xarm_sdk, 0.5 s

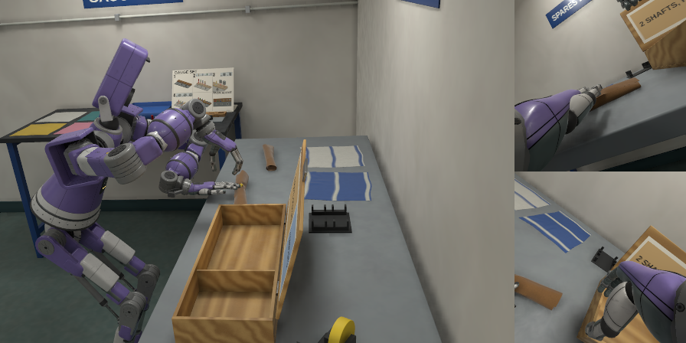R 551 -148 1060, -9 0 -100, 100 -1 -9, 56, tips 15 11 124, 21 82 125, 4 82 125, -12 82 122. L 481 26 834, 55 -6 -83, -82 -19 -54, 30, tips 55 -104 74, 27 -143 97, 5 -153 102, -18 -145 97. Base. Camera 851 -1612 1628, -12 92 -37, 99 10 -6
right.set_servo_cartesian([550.8, -148.5, 1059.7, -174.7, -0.1, 89.3])
right.set_gripper_position(494)
right.move_thumb(14.9, 11.5, 124.4)
right.move_index(20.5, 82.2, 125.0)
right.move_middle(3.6, 82.3, 125.4)
right.move_ring(-12.1, 82.2, 122.0)
left.set_servo_cartesian([480.6, 25.9, 833.9, -147.2, -8.8, -82.6])
left.set_gripper_position(263)
left.move_thumb(55.1, -103.8, 74.4)
left.move_index(27.0, -143.4, 96.7)
left.move_middle(4.6, -153.5, 101.6)
left.move_ring(-17.8, -145.1, 96.9)
base.move(0.0, 0.0, 0.0)

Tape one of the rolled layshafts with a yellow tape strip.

right.set_servo_cartesian([551.5, -148.4, 1059.3, -174.6, -0.1, 89.3])
right.set_gripper_position(496)
right.move_thumb(15.0, 11.5, 124.4)
right.move_index(20.5, 82.7, 125.5)
right.move_middle(4.0, 82.8, 125.5)
right.move_ring(-12.1, 82.4, 122.0)
left.set_servo_cartesian([480.1, 25.9, 832.9, -148.8, -9.1, -82.6])
left.set_gripper_position(261)
left.move_thumb(55.0, -103.9, 74.1)
left.move_index(27.1, -143.2, 96.3)
left.move_middle(4.5, -153.1, 102.1)
left.move_ring(-17.8, -134.3, 106.8)
base.move(0.1, 0.2, 0.0)
